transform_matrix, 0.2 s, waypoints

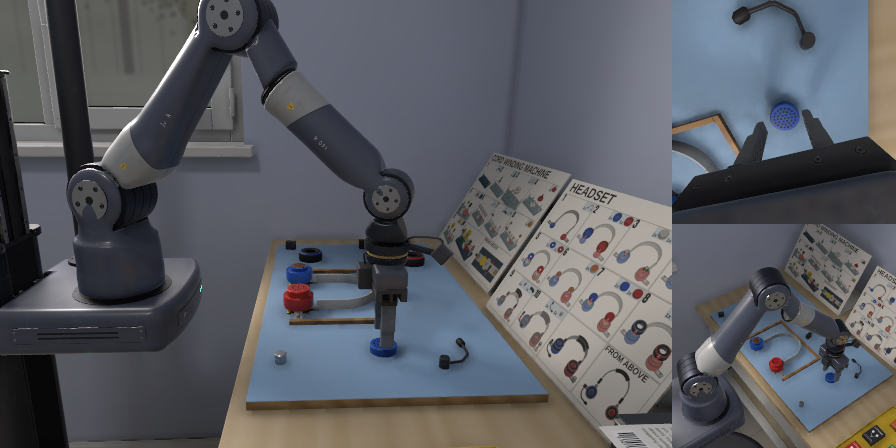R 515 -134 50, 0 0 -100, 0 -100 0, 52. Base. Camera 396 -834 409, 6 97 -25, 100 -6 1
matrix: 1.000 0.000 -0.004 0.515 0.000 -1.000 0.004 -0.134 -0.003 -0.004 -1.000 0.050; gripper: 0.052
base: 0.000 0.000 0.000

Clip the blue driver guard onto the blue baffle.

matrix: 1.000 0.000 -0.003 0.515 0.000 -1.000 0.004 -0.134 -0.003 -0.004 -1.000 0.036
base: 0.000 0.000 0.001
